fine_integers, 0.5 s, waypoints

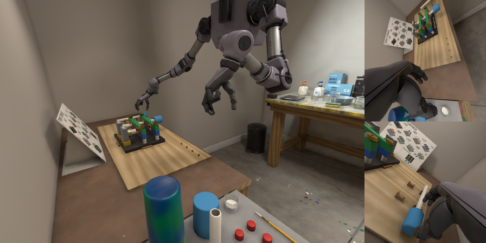R 420 -630 102, 16 0 -99, 99 0 16, 62, tips 15 8 124, 24 85 126, 5 86 126, -11 40 66, -27 38 59. L 450 343 298, 4 38 -93, -52 80 30, 65, tips 15 -7 125, 24 -86 125, 5 -87 125, -11 -40 66, -27 -37 60. Base. Camera 889 787 466, -49 -81 -32, -85 53 -5
41983,-62987,10176,21358,21394,1694,6238,1503,808,12434,2398,8529,12559,500,8562,12554,-1130,3999,6596,-2704,3756,5936,44968,34256,29787,-7853,28429,5372,6473,1515,-715,12458,2410,-8648,12533,500,-8726,12509,-1132,-4029,6600,-2701,-3747,5955,0,0,0

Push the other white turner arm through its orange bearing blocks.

42215,-62942,7511,21363,21393,1696,5408,1502,1408,12434,2398,8029,12559,500,8062,12554,-1136,3998,6606,-2727,3750,5945,44989,34281,29775,-7853,28428,5372,6479,1526,-715,12449,2446,-8632,12559,500,-8785,12517,-1127,-4026,6531,-2707,-3721,5976,0,3,1
